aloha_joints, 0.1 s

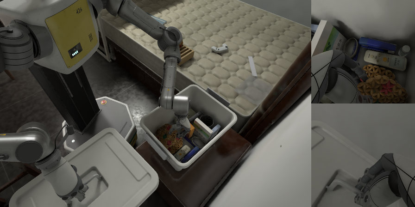R joints 76 110 -98 134 -135 54 -90, 413 -457 349, 0 0 -100, 89 -45 0, 3, tips 17 39 134, 26 58 135, 8 59 135, -11 47 60. L joints 60 22 -85 80 58 -67 101, 596 -17 106, -46 -27 -84, -79 -31 53, 24, tips 15 -31 135, 26 -70 135, 6 -71 135, -11 -43 71. Torso joints 621. Base. Camera 689 -494 993, -24 56 -79, 91 41 1
[1.039, 0.379, -1.485, 1.396, 1.020, -1.170, 1.755, 0.23, 0.015, -0.031, 0.135, 0.026, -0.070, 0.135, 0.006, -0.071, 0.135, -0.011, -0.043, 0.071, 1.323, 1.912, -1.715, 2.346, -2.357, 0.943, -1.577, 0.03, 0.017, 0.039, 0.134, 0.026, 0.058, 0.135, 0.008, 0.059, 0.135, -0.011, 0.047, 0.060, 0.621, 0.000, 0.000, 0.000]

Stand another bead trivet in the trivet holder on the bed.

[1.043, 0.377, -1.488, 1.417, 1.009, -1.231, 1.835, 0.14, 0.016, -0.037, 0.135, 0.026, -0.065, 0.135, 0.006, -0.066, 0.135, -0.011, -0.043, 0.071, 1.324, 1.914, -1.714, 2.347, -2.354, 0.943, -1.579, 0.00, 0.013, 0.058, 0.127, 0.024, 0.048, 0.131, 0.006, 0.052, 0.132, -0.011, 0.047, 0.060, 0.621, 0.000, 0.000, 0.000]
